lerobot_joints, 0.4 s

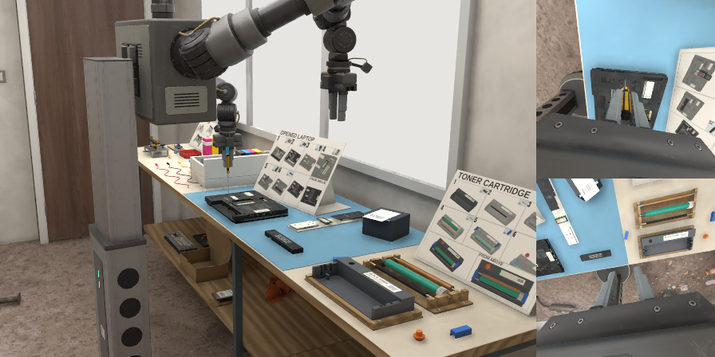R joints 128 40 -123 123 -69 20 -12, 449 -290 1242, 0 0 -100, 0 -100 0, 30. L joints 73 60 -101 94 -65 -10 22, 453 456 959, 0 0 -100, 98 -18 0, 14. Torso joints 931. Base. Camera -498 -1609 1457, 47 85 -24, 88 -48 0
{"right_j1.pos": 128.0, "right_j2.pos": 40.2, "right_j3.pos": -123.1, "right_j4.pos": 122.9, "right_j5.pos": -69.0, "right_j6.pos": 19.9, "right_j7.pos": -11.7, "right_grip.pos": 27, "left_j1.pos": 73.0, "left_j2.pos": 59.5, "left_j3.pos": -101.0, "left_j4.pos": 94.0, "left_j5.pos": -64.7, "left_j6.pos": -10.4, "left_j7.pos": 22.5, "left_grip.pos": 12, "t1.pos": 930.7, "forward.pos": 0.0, "left.pos": 0.0, "turn_left.pos": 0.0}

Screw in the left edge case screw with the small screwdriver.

{"right_j1.pos": 127.9, "right_j2.pos": 40.2, "right_j3.pos": -123.1, "right_j4.pos": 122.9, "right_j5.pos": -69.0, "right_j6.pos": 19.8, "right_j7.pos": -11.7, "right_grip.pos": 27, "left_j1.pos": 68.7, "left_j2.pos": 59.6, "left_j3.pos": -94.1, "left_j4.pos": 92.4, "left_j5.pos": -67.6, "left_j6.pos": -11.2, "left_j7.pos": 75.3, "left_grip.pos": 0, "t1.pos": 931.2, "forward.pos": 0.0, "left.pos": 0.0, "turn_left.pos": 0.0}
